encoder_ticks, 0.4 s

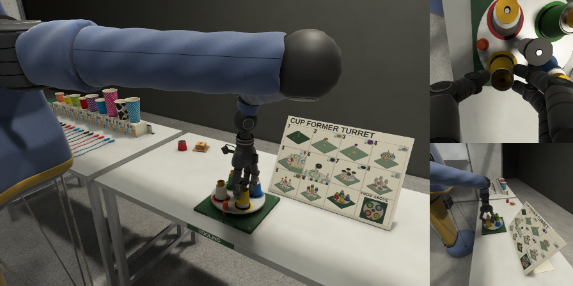R joints 93 72 -114 117 -71 -9 133, 571 -487 111, -1 1 -100, 100 0 -1, 36, tips 0 -30 177, 15 28 178, -15 28 178. Torso joints 839. Base. Camera -248 -944 710, 75 53 -40, 57 -82 -2
3101,2866,754,3379,1245,1950,3564,36,0,-30,177,15,28,178,-15,28,178,839,0,0,2048

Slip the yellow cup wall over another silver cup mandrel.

3102,2860,727,3372,1274,1940,3558,33,0,-28,176,15,27,179,-15,28,178,839,0,0,2048
